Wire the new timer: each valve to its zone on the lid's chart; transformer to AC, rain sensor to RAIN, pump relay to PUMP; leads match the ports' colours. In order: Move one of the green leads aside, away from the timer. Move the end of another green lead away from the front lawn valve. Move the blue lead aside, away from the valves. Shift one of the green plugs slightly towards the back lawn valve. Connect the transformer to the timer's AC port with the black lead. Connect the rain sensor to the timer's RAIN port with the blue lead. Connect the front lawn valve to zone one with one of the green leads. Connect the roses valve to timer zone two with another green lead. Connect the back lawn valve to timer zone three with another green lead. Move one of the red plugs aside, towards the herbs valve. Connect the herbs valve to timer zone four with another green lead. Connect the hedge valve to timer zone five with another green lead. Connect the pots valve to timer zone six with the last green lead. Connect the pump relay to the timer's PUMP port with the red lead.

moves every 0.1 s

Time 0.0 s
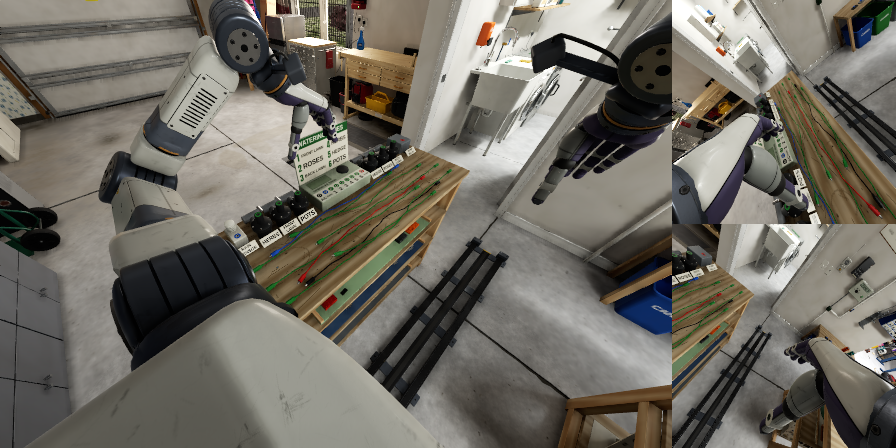C548 R590558323500600500573500569096t515488623i521606624m504606625r487607622l472604602e612539239 L489564365500600500427500432096t515512623i521394624m504394625r487393622l472396602e409567333 E547547

hold
B501500502
B504500507
B508500514
B513500521
B518500528
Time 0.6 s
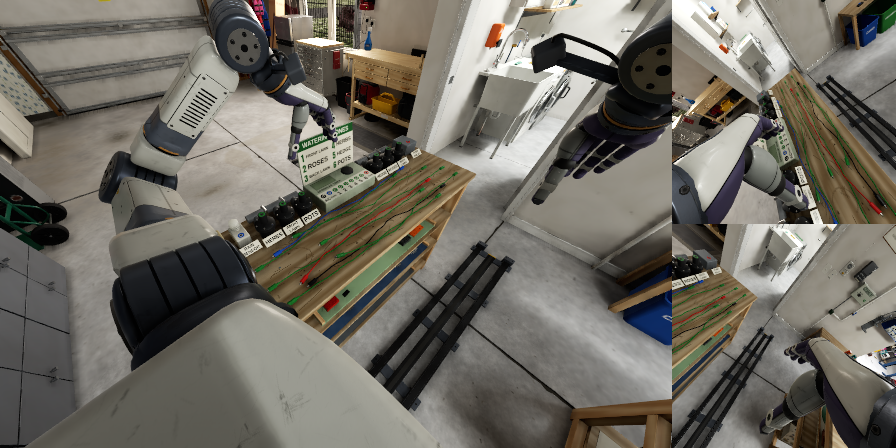C548 R590558323500600500573500569096t515488623i521606624m504606625r487607622l472604602e612539241 L489564365500600500427500432096t515512623i521394624m504394625r487393622l472396602e409567334 E547547

B523499535
B527498541
B532497548
B536496553
B541494559
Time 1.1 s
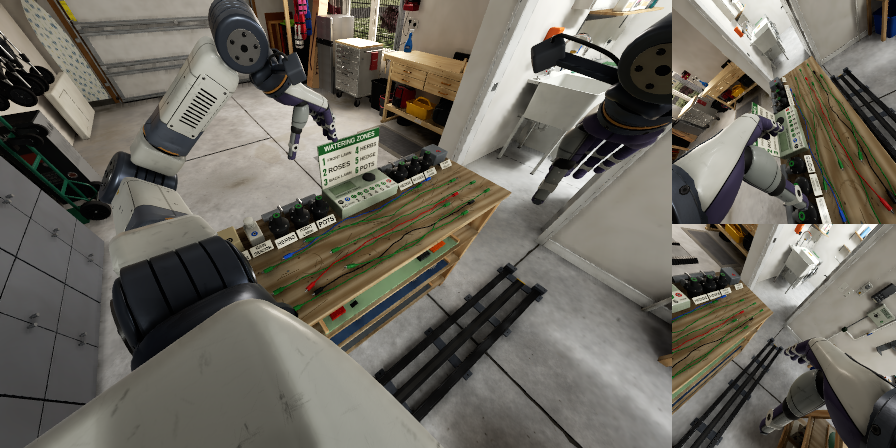C548 R590558323500600500573500569096t515488623i521606624m504606625r487607622l472604602e612539239 L489564365500600500427500432096t515512623i521394624m504394625r487393622l472396602e409568334 E547547

B546491564
B550488570
B554485574
B557480577
B560475581
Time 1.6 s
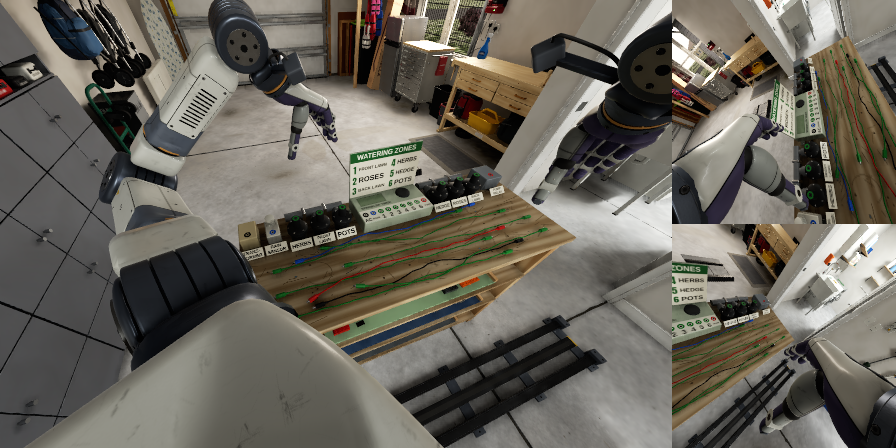C548 R590558323500600500573500569096t515488623i521606624m504606625r487607622l472604602e612539239 L489564365500600500427500432096t515512623i521394624m504394625r487393622l472396602e409568333 E547547

B561471583
B562466586
B561461588
B560457588
B558452589
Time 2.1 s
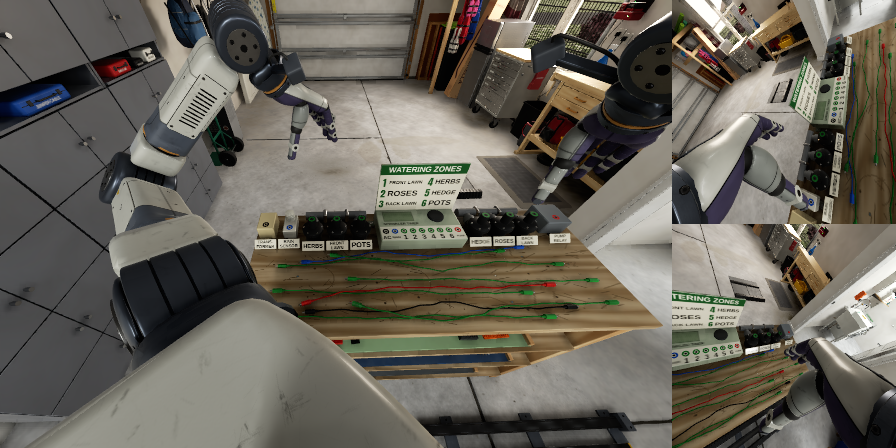C548 R590558323500600500573500569096t515488623i521606624m504606625r487607622l472604602e611539239 L489564365500600500427500432096t515512623i521394624m504394625r487393622l472396602e409568333 E547547

B555448590
B550447588
B546444587
B540443586
B535444583
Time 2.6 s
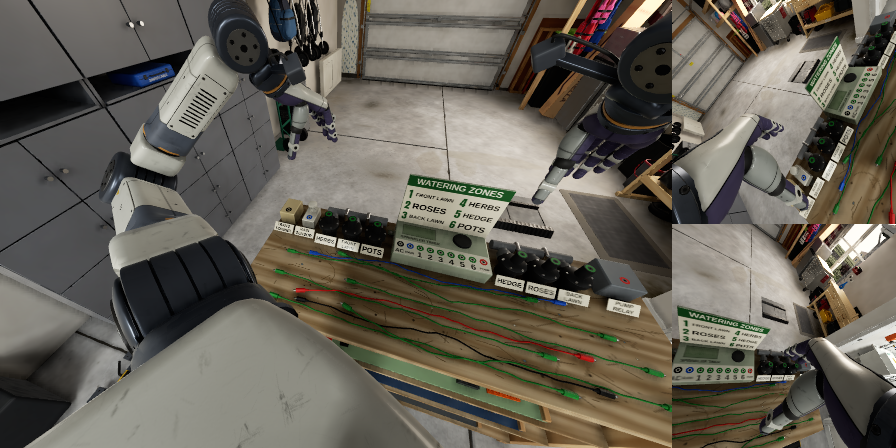C548 R590558323500600500573500569096t515488623i521606624m504606625r487607622l472604602e611539239 L489564365500600500427500432096t515512623i521394624m504394625r487393622l472396602e409568333 E547547

B530445579
B525447576
B520449573
B515454568
B512457563
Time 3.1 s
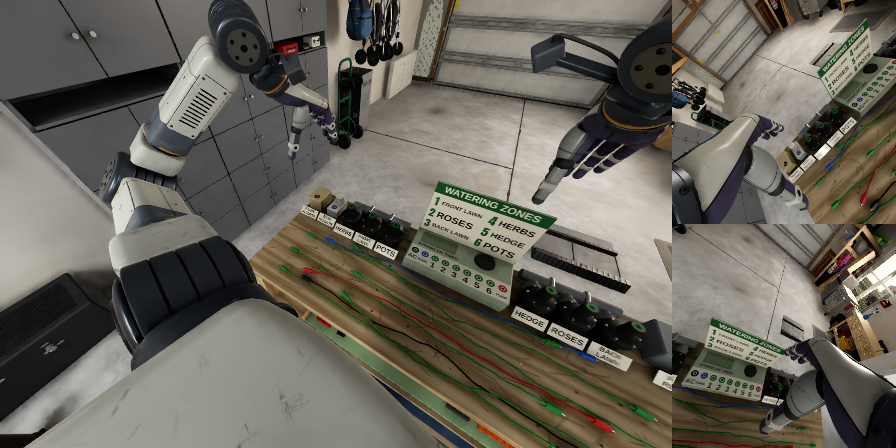C548 R590558323500600500573500569096t515488623i521606624m504606625r487607622l472604602e611539239 L489564365500600500427500432096t515512623i521394624m504394625r487393622l472396602e408568333 E547547

B509461557
B507466552
B505471546
B502475540
B501479533
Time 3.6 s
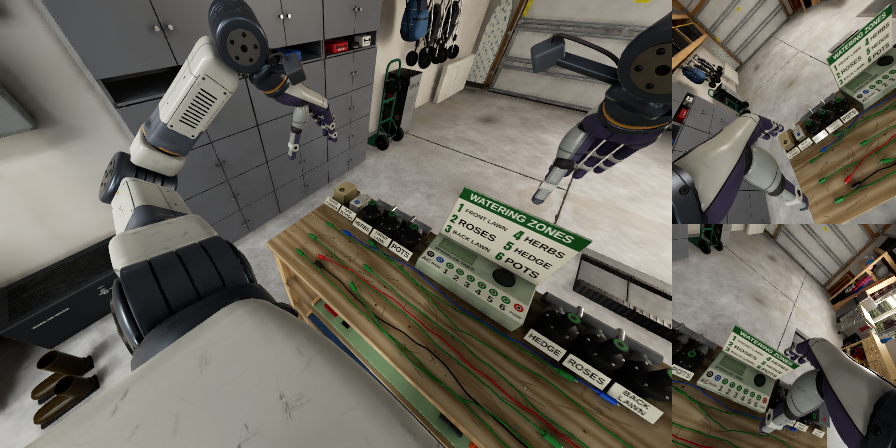C548 R590558323500600500573500569096t515488623i521606624m504606625r487607622l472604602e611539239 L489564365500600500427500432096t515512623i521394624m504394625r487393622l472396602e408567333 E547547

B501484526
B500489519
B500493512
hold
hold
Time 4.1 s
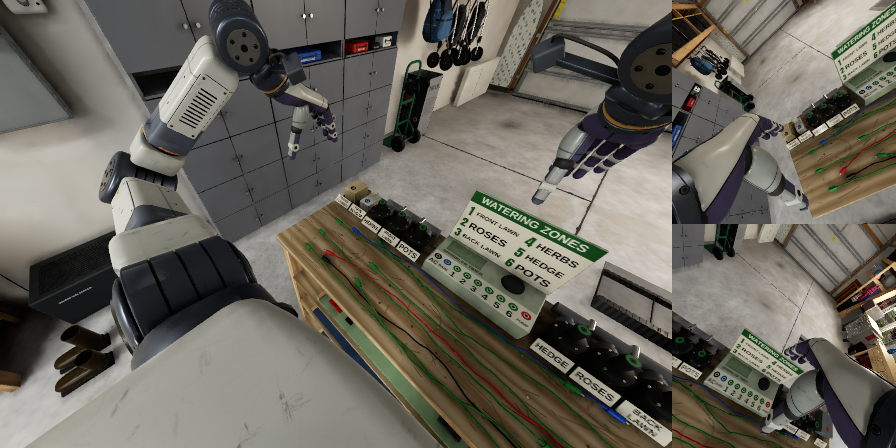C548 R590558323500600500573500569096t515488623i521606624m504606625r487607622l472604602e612539239 L489564365500600500427500432096t515512623i521394624m504394625r487393622l472396602e409567334 E547547

hold
hold
hold
hold
hold
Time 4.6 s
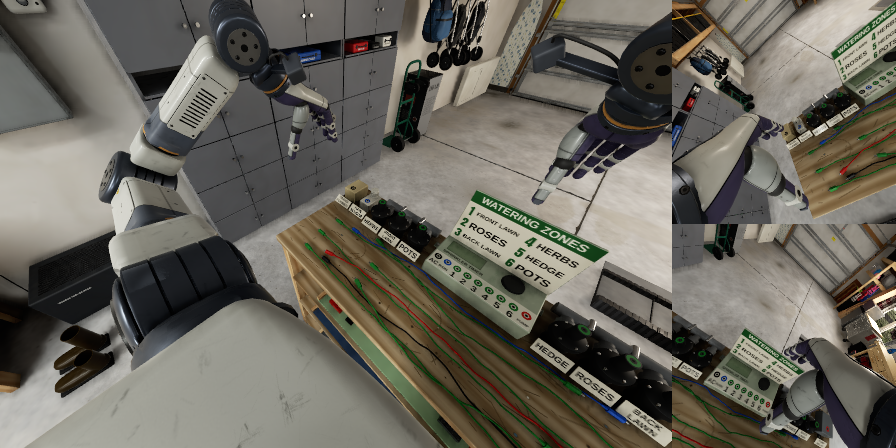C548 R590558323500600500573500569096t515488623i521606624m504606625r487607622l472604602e612539239 L489564365500600500427500432096t515512623i521394624m504394625r487393622l472396602e409567334 E547547

hold
hold
E498500
E482502
E453506
E417511
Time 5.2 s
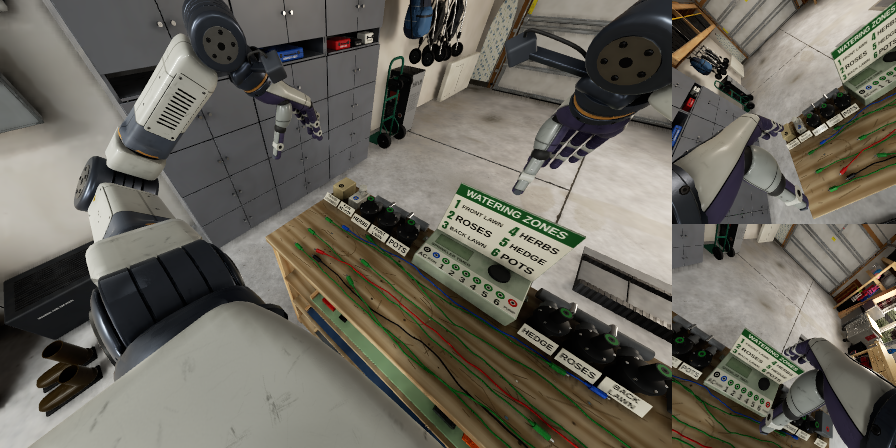C548 R580557332500600500566500575096t515488623i521606624m504606625r487607622l472604602e610539250 L476563363500600500434500425096t515512623i521394624m504394625r487393622l472396602e399567324 E541548

E387514
E371516
E372516
E390514
E423510
